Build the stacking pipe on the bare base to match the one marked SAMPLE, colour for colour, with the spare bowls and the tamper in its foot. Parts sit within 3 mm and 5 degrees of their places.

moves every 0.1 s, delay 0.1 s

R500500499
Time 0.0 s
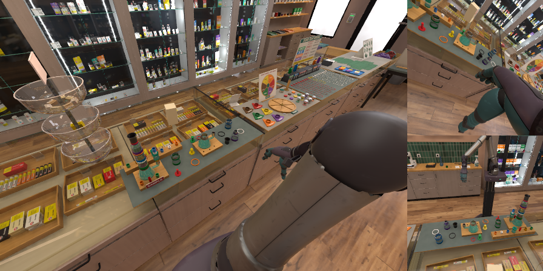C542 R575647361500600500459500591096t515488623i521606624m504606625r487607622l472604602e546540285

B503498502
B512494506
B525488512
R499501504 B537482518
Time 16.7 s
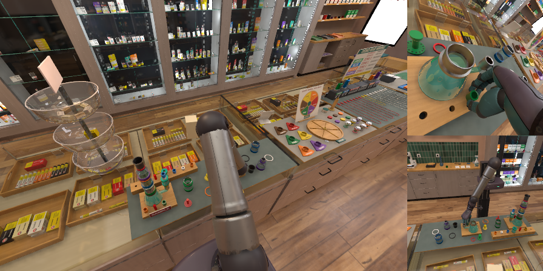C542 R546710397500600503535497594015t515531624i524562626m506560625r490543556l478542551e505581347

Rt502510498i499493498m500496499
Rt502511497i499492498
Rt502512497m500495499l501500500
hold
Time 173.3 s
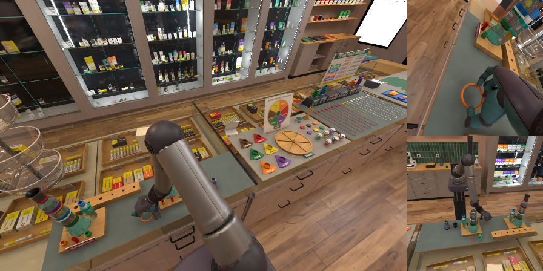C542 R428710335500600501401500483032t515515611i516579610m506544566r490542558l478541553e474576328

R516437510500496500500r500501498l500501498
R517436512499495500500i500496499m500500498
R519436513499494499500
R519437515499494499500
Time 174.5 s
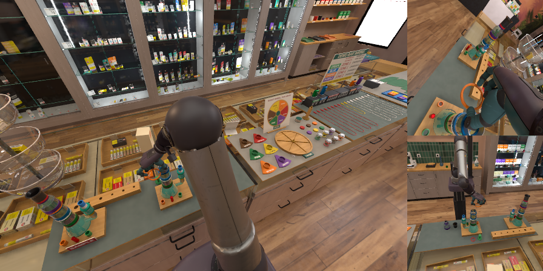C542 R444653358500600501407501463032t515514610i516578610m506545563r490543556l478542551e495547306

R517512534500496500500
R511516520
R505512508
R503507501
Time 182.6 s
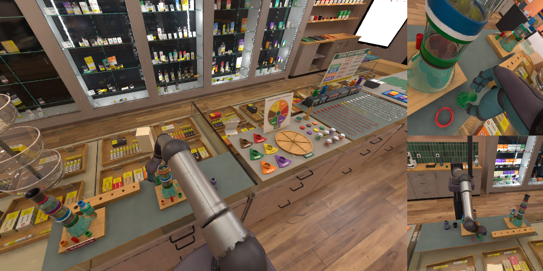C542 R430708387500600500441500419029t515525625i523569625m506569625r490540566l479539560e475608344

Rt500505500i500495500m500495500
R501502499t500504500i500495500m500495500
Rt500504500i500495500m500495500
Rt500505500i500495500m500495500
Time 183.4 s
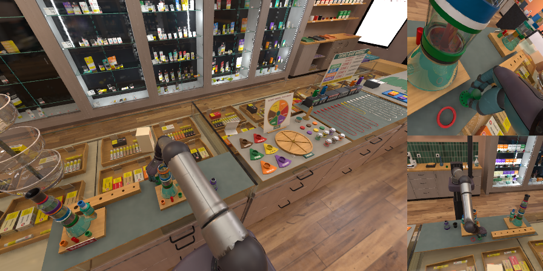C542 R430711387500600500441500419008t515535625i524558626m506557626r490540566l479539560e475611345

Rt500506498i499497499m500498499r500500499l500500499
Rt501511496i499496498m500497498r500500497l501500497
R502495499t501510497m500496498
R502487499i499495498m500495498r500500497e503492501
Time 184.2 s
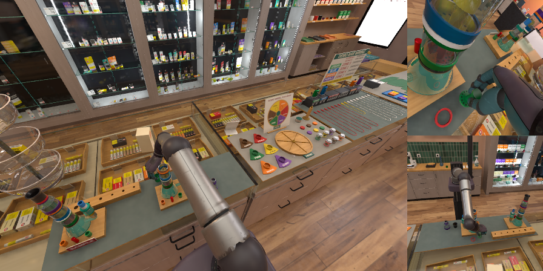C542 R431702387500600500438500421006t515537624i524557625m507557625r490540561l479539555e476604344

R505432500500514500500
R507430499500515500500r500501497l500501498
R508430498500516500500
R508430497499516500500
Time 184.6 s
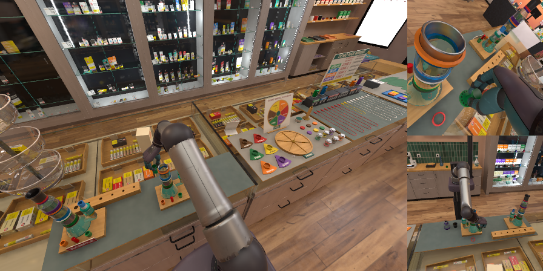C542 R432680387500600500426500432006t515537624i524557625m507557625r490540558l479540553e479586339

R510431495499515500500r499501499l500501499
R513431493499514500500e518456473
R519437486500513500500e521454469
R526445476500512500500r500501499l500501499
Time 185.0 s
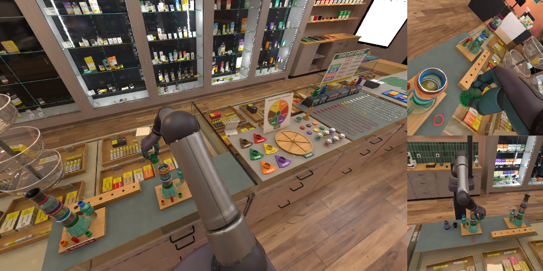C542 R435658385500600500416500446006t515537624i524557625m507557625r490541557l478541552e484570331

R533462466500510500500
R537480459500508500500
R533498462500506500500
R524509472
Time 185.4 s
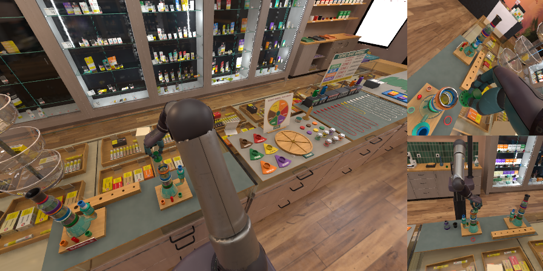C542 R445646375500600500410500456006t515537624i524557625m507557625r490542556l478542551e492554318

R514512484499502500500
hold
hold
hold
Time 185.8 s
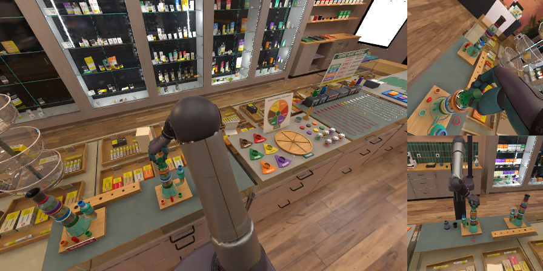C542 R449649370500600500409500459006t515537624i524557625m507557625r490542556l478542551e495551313

hold
hold
R502500499501500499500
R502502499502500499500
R502503498
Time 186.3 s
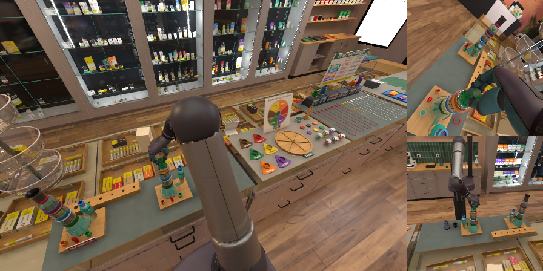C542 R449649369500600500409500459006t515537624i524557625m507557625r490542556l478542551e495551313

R502504499502500500500
R501505499
R501506499
R501507499
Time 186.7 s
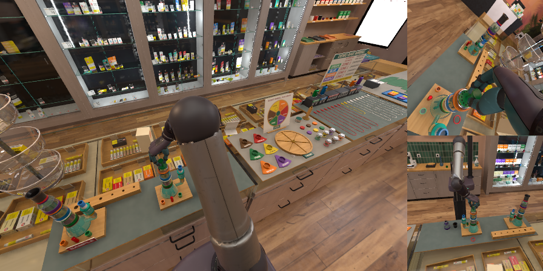C542 R450651369501600502409501459006t515537624i524557625m507557625r490542556l478542551e494550313

R502508499
R502509499
R502509499
R501508500
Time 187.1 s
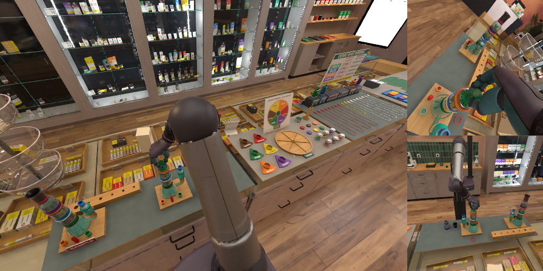C542 R450654369501600502409501459006t515537624i524557625m507557625r490542556l478542551e494551314

R501505500
hold
R501500499
hold
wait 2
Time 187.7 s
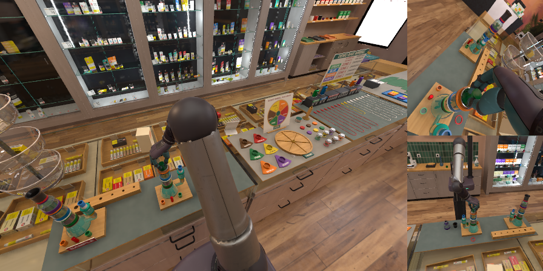C542 R450656369501600502409501459005t516537624i524557625m507557625r490542556l478542551e493552315

Rt501506498i500497499m499497498r500501500
Rt500502500i500499500m500499500
Rt500499500i500501500m500501500r500499500
Rt500497500i500503500m501503500r500499500
Rt500495500i500505500m500505500
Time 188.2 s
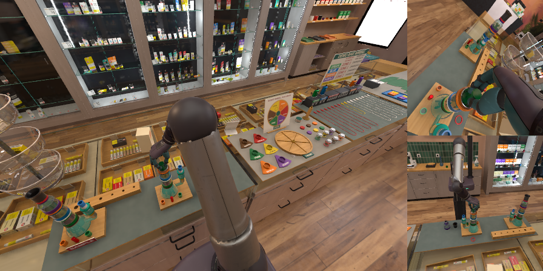C542 R449656369501600502409501459007t516536625i524558625m506557626r490542556l478542551e493552315

Rt500487500i501514500m500515500r500499504l501498502
Rt500489500i500511500m500512500l500499503
Ri500507500m500508500r500499507l501498506
Rt500498500l500499504
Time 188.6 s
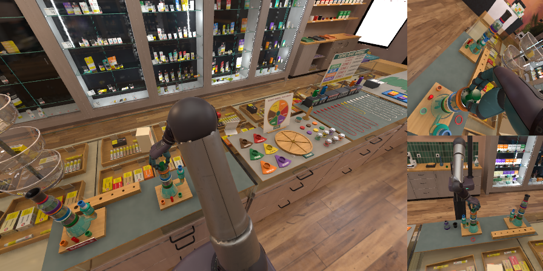C542 R449656369501600502409501459029t516525625i524569625m507569625r490541559l478541553e493552315

Rr500500504
R502498499r500500502l500500502
R502491499r500500502
R502481499t500495500i500505500m500504500r500500502
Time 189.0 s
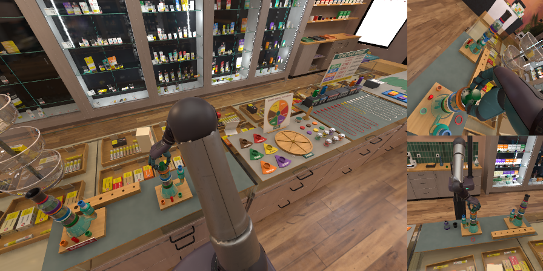C542 R449656369501600502409501459033t515523625i524571625m507571625r490540564l478540557e493552315

R504471500500501500500l500500501
R509467502500503500500
R523470507500505500500
R538479512499507500500l501500501
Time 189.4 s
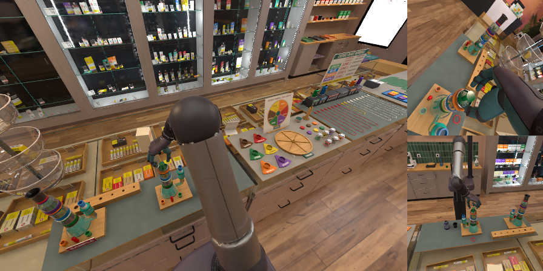C542 R450648370501600502409501460041t515519625i524575625m507575625r490540566l478540559e495549312

R553493516499510500500
R561506516499511500500
R563519514500512500500
R562528510500512500500e517504515
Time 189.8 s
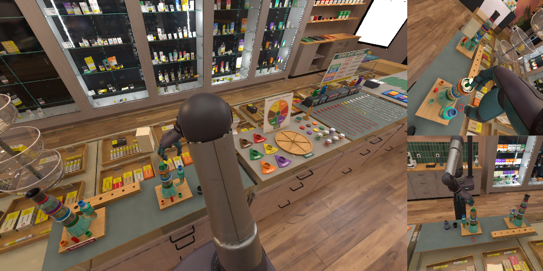C542 R464644374501600501405501469042t515518625i524576625m507575625r490540566l479540559e500547311

R558536506500512500500
R556541504499512500500
R553545502499511500500
R551548501500510500500
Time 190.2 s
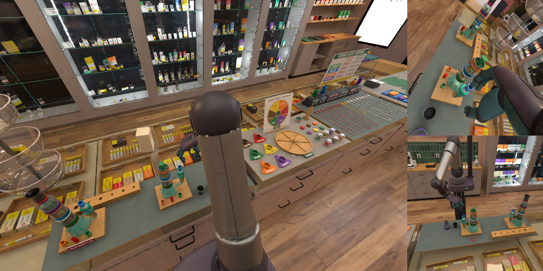C542 R484655377501600501402501482042t515518625i524576625m507575625r490540566l479540559e505549317

R549550499500508500500
R547551498500507500500
R543550498500506500500
R538547497500505500500
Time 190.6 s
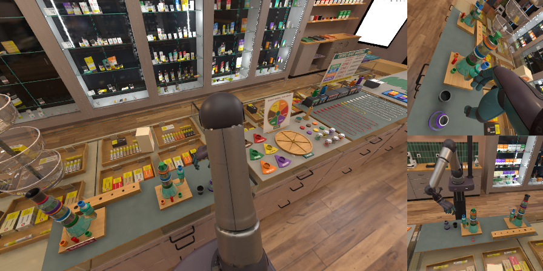C542 R500671378500600500400500492042t515518625i524576625m507575625r490540566l479540559e509555327

R528539497
R517530498
R508517499
R503508499
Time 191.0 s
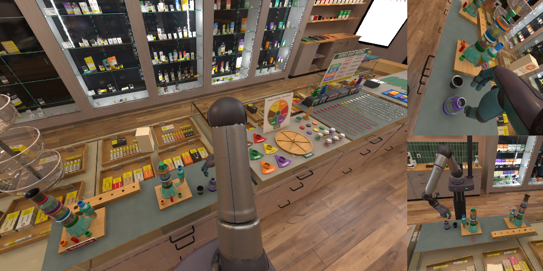C542 R510685377500600500400500497042t515518625i524576625m507575625r490540566l479540559e514563336

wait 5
R500499499
hold
hold
R500505499
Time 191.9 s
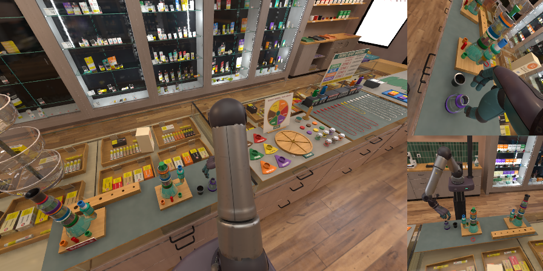C542 R511688377500600500400500497042t515518625i524576625m507575625r490540566l479540559e514565337

R500511499500501501500
R500517499
R500521500
R500522500e506514512
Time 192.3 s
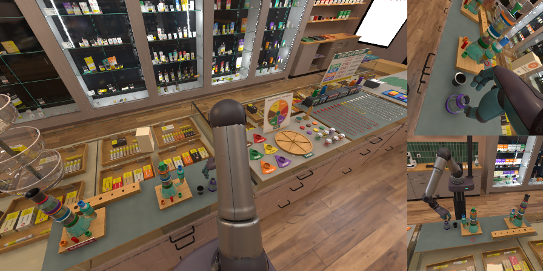C542 R511690377500600500400500497042t515518625i524576625m507575625r490540566l479540559e514567339

R500522499t500506500i500495500m500495500
R501517499
R501512498i500495500m500495500
R500506499t500505500i500495500m500495500
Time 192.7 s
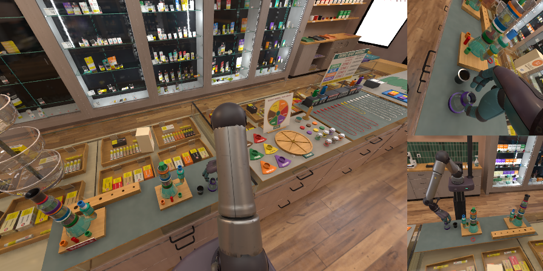C542 R511698377500600499400500498035t515522625i524572625m507571625r490540566l479540559e516571342

Rt500504500i500495500m500495500
Rt500505500i500495500m500495500
Rt499500500i500495500m500495500
Ri500495500m500495500
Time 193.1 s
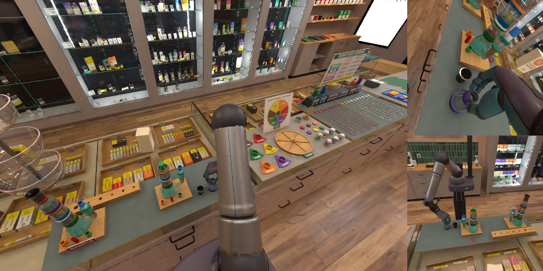C542 R511699378500600500400500498025t516527625i524566625m507566625r490540566l479540559e516572343

Ri500495500m499500500
Ri500494500
Rt500503499i499499499m500498499
Rt501508498i499498499m500495499r500500499l500500499
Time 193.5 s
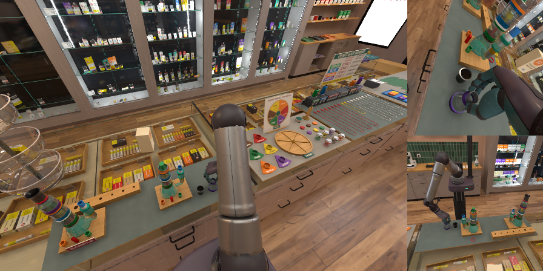C542 R511699378499600500400499498023t515525625i524561626m506564626r490540566l479540559e516572343

Rt501513497i499497498m500493498r500500497l500500497
R500495499t501511498
R500487499t501509498m500496498r500500497
R497474498i499495499m500495498r500500497l501500498
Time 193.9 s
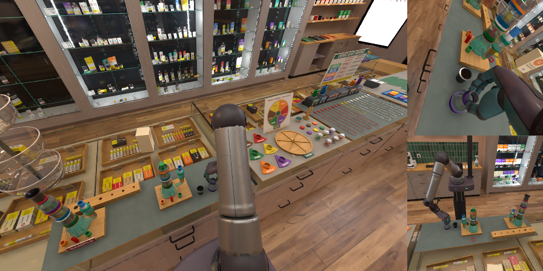C542 R511699378499600500400499498020t515527624i524562625m506562626r490540564l479540557e516572343

R492460498501499500500l501501498
R486448497500498500500t500509498r500500497l501501498
R481440496500497500500t500511498r500500497l500500498
R476437495500496500500t501512497i499494498m500494498l500500498
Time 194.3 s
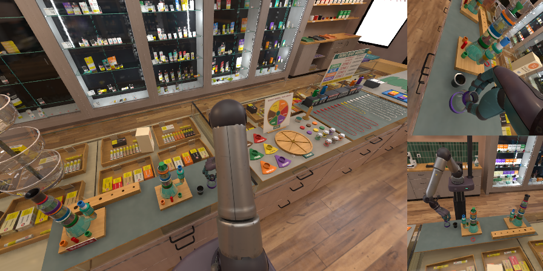C542 R509688377499600500400499497021t515527624i524562625m506562625r490540561l479540555e514565337

R473436495500495500500t501513497r500501497l500500498
R470437495500494500500l500501498
R467438495500494500500t501512497
R465439495500493500500
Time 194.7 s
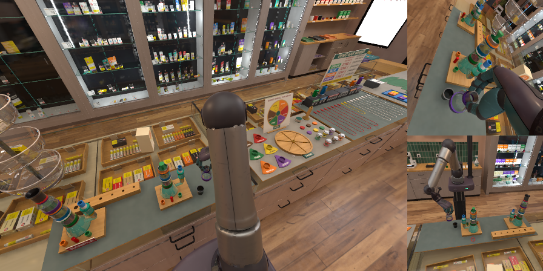C542 R500668376499600500400500492020t515527624i524561625m507562626r491541558l479541552e509553324

R463440495500492499500r499501499l500501499
R460443495499491500500
R457446494500490500500
R453450493500490500500r500502499
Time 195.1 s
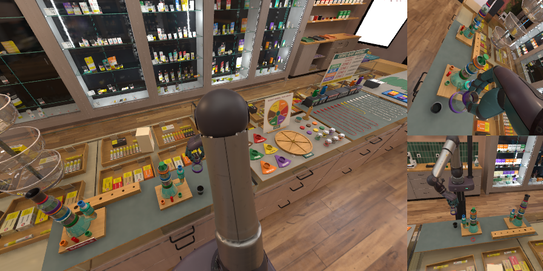C542 R488648375500600501401500483020t515527624i524561625m507562626r490542556l478542551e507546311

R449454492500489500500
R445460492500489500500
R441467490500489500500e491500494
R440479489500490500500
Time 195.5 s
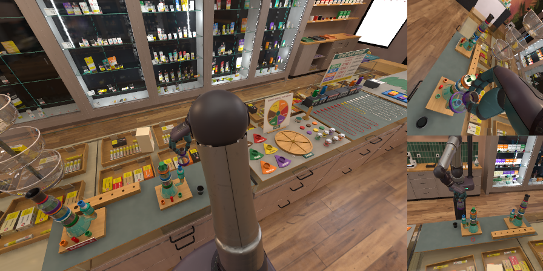C542 R471632373500600501404501471020t515527624i524561625m507562626r490543556l478542551e504544305

R444493489500491500500
R456507490500493501500
R473519493500495501500
R488524496
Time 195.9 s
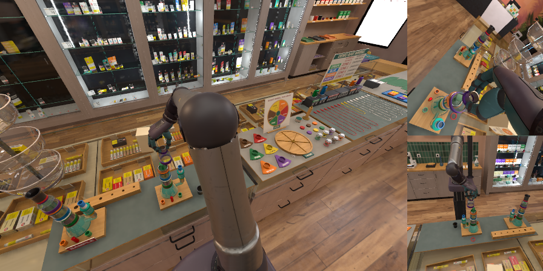C542 R453628370501600501408501461020t515527624i524561625m507562626r490543556l478542551e500545305

R497525498
R501519499
R502511500
Rt502512497m499493497
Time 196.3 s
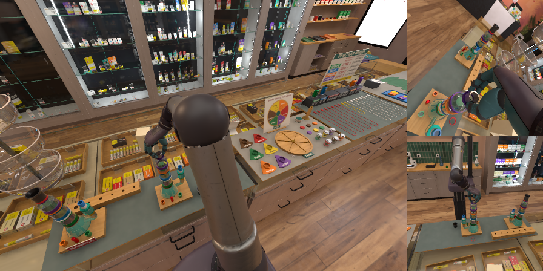C542 R449636369500600500409500459020t515527624i524561625m507562626r490543556l478542551e498547308

hold
hold
hold
hold
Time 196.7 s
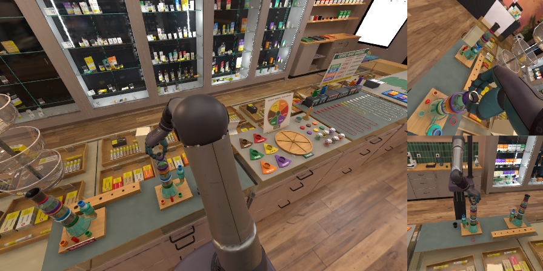C542 R449637369500600501409500459020t516527624i524561625m506562625r490543556l478542551e497547308

R502499499
hold
R503499499
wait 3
R501499499t500512497
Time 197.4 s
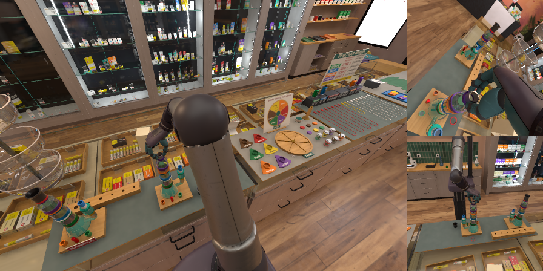C542 R449637369500600501409500459020t516527624i524561625m506562625r490543556l478542551e497547308

hold
R500500499499500500500
R499501500
R499503500
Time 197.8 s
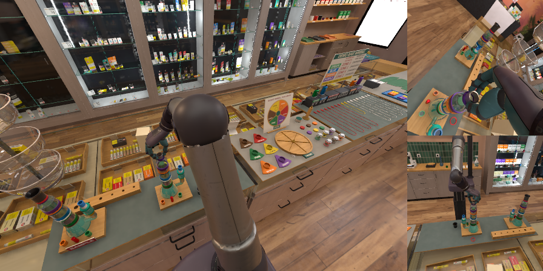C542 R449637369500600500409500459020t515527624i524561625m506562625r490543556l478542551e497547308

R500504500
R501505499
R502505499
R502507499
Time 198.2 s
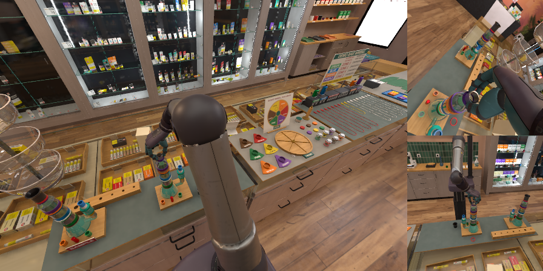C542 R449639369500600500409500459020t515527624i524561625m506562625r490543556l478542551e497548309

R503508499
R502508499
R502505499
R502503499
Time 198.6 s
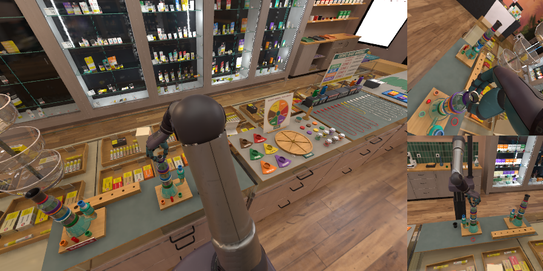C542 R449642369500600500409500459020t515527624i524561625m506562625r490543556l478542551e496548310

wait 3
Rt500506499i499497499m500497499
Rt501500500i500499500m500499500
Rt500498500i500502500m500502500
Rt500496500i500504500m500504500
Rt500493500i500511500m500511500r500499502l500499501
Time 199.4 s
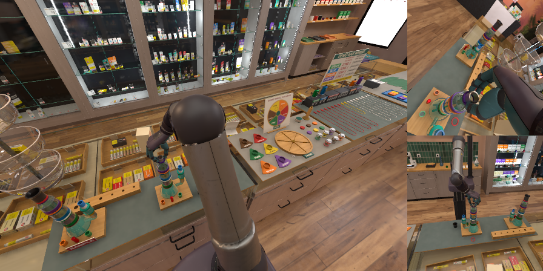C542 R449642369500600500409500459022t515525625i524562625m506562625r490543556l478542551e496548311

Ri500510500m500511500r500496504l501497503
Rt500498500i500507500m500507500r500499505l500499504
Rm500501500r500499503l500499503
Rr500501505l500499506
